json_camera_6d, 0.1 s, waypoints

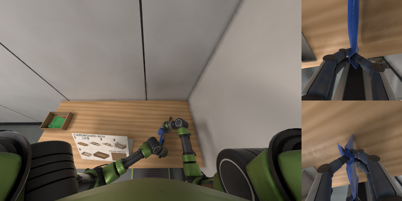R 129 267 899, -9 54 84, 95 29 -9, 0, tips 0 -11 145, 12 2 146, -12 2 147. L 62 416 797, -10 53 84, 94 33 -10, 0, tips 0 8 145, 12 -3 147, -12 -3 147. Base. Camera 1020, 0 -56 -83
{"right": {"position": [0.129, 0.267, 0.899], "rotation": [0.295, -0.789, 0.539, 0.951, 0.294, -0.091], "gripper": 0.000, "thumb": [0.000, -0.011, 0.145], "index": [0.012, 0.002, 0.146], "middle": [-0.012, 0.002, 0.147]}, "left": {"position": [0.062, 0.416, 0.797], "rotation": [0.334, -0.777, 0.533, 0.937, 0.334, -0.099], "gripper": 0.000, "thumb": [0.000, 0.008, 0.145], "index": [0.012, -0.003, 0.147], "middle": [-0.012, -0.003, 0.147]}, "base": [0.000, 0.000, 0.000]}

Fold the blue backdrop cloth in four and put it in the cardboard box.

{"right": {"position": [0.140, 0.261, 0.901], "rotation": [0.441, -0.743, 0.503, 0.892, 0.427, -0.151], "gripper": 0.000, "thumb": [0.000, 0.011, 0.133], "index": [0.012, -0.015, 0.137], "middle": [-0.012, -0.017, 0.137]}, "left": {"position": [0.042, 0.400, 0.806], "rotation": [0.499, -0.711, 0.495, 0.852, 0.508, -0.129], "gripper": 0.000, "thumb": [0.000, -0.013, 0.134], "index": [0.012, 0.014, 0.138], "middle": [-0.012, 0.015, 0.138]}, "base": [0.000, 0.000, 0.000]}
